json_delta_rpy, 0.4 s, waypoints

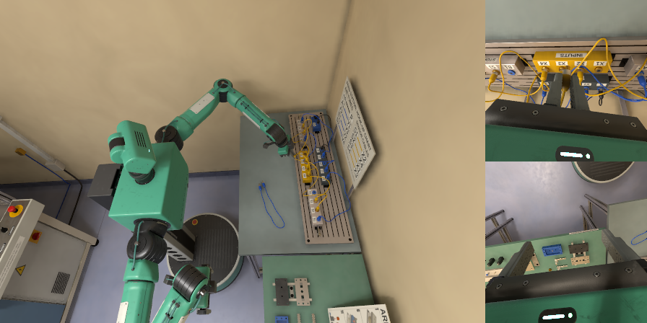R 299 -386 373, 0 0 -100, 0 100 0, 110. L 666 290 153, 43 -10 -90, 24 97 1, 14. Base. Camera 527 -484 1298, -10 55 -83, 99 0 -12

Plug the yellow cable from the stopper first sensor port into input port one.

{"right": {"position": {"x": 0.0, "y": 0.1, "z": -0.1}}, "left": {"position": {"x": 60.0, "y": 49.6, "z": -20.3}, "rotation": {"roll": -4.4, "pitch": -15.4, "yaw": 8.2}, "grip": 0.00}, "base": {"forward": 0.0, "left": -0.1, "turn_left": 0.0}}
